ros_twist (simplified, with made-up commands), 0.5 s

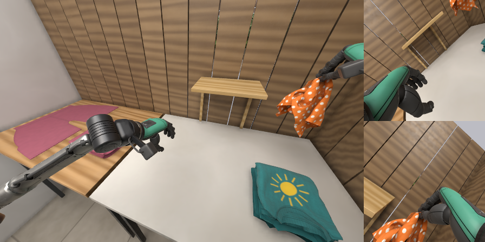R 579 -346 1213, 73 -9 -67, 67 -9 74, 0, tips 15 42 126, 22 52 126, 5 51 126, -13 47 121, -28 49 109. L 458 124 1003, 30 -14 -94, -85 40 -33, 44, tips 15 -17 124, 21 -76 126, 4 -76 125, -13 -77 122, -28 -79 109. Base. Camera 148 14 1313, 82 13 -56, 15 -99 -2

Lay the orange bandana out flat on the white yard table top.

right_twist: {linear: {x: 0.000, y: -0.001, z: 0.000}, angular: {x: 0.00, y: 0.00, z: 0.00}}
right_gripper: {position: 0.000}
right_thumb: {thumb_x: 0.000, thumb_y: 0.000, thumb_z: 0.000}
right_index: {index_x: 0.000, index_y: 0.000, index_z: 0.000}
right_middle: {middle_x: 0.000, middle_y: 0.000, middle_z: 0.000}
right_ring: {ring_x: 0.000, ring_y: 0.000, ring_z: 0.000}
right_little: {little_x: 0.000, little_y: 0.000, little_z: 0.000}
left_twist: {linear: {x: 0.000, y: -0.001, z: 0.000}, angular: {x: 0.00, y: 0.00, z: 0.00}}
left_gripper: {position: 0.044}
left_thumb: {thumb_x: 0.000, thumb_y: 0.000, thumb_z: 0.000}
left_index: {index_x: 0.000, index_y: 0.000, index_z: 0.000}
left_middle: {middle_x: 0.000, middle_y: 0.000, middle_z: 0.000}
left_ring: {ring_x: 0.000, ring_y: 0.000, ring_z: 0.000}
left_little: {little_x: 0.000, little_y: 0.000, little_z: 0.000}
cmd_vel: {linear: {x: -0.021, y: 0.055}, angular: {z: -0.058}}
